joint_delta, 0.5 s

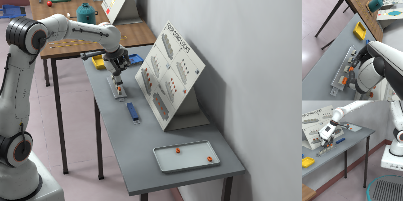R joints -21 16 100 9 40 -75, 633 257 40, 20 -24 -95, 40 91 -14, 4, tips 24 48 155, 25 83 157, 9 62 97, -14 58 86, -31 57 78. Torso joints 342. Base. Camera -268 -1226 1077, 49 68 -55, 82 -58 1

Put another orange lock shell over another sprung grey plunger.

R497496502496501505496t501504499i500498499m500500500r500500500l501500500
